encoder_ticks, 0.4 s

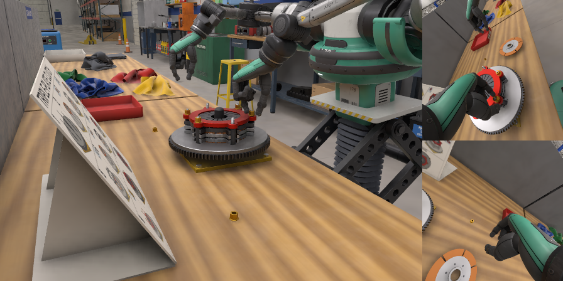R joints 135 85 -121 133 64 -72 61, 450 -292 161, -1 0 -100, 99 -17 -1, 9, tips 15 29 125, 15 64 126, 6 43 74, -10 40 66, -22 39 60. L joints 135 50 -129 133 90 -32 18, 377 44 122, -1 -1 -100, -47 88 0, 9, tips 15 -30 124, 15 -64 126, 6 -43 73, -10 -40 66, -22 -40 59. Torso joints 229. Base. Camera 796 820 342, -35 -88 -32, -93 37 -1
3580,3012,670,3559,2779,1224,2746,9,15,29,125,15,64,126,6,43,74,-10,40,66,-22,39,60,3586,2615,576,3561,3075,1685,2258,9,15,-30,124,15,-64,126,6,-43,73,-10,-40,66,-22,-40,59,229,0,0,2048

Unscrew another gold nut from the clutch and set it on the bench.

3578,3013,668,3558,2777,1226,2746,10,15,29,125,15,65,126,6,43,73,-10,40,67,-21,39,60,3313,2622,841,3394,3409,1463,1559,9,14,-30,124,15,-63,125,6,-44,74,-10,-40,66,-21,-40,58,230,0,0,2048
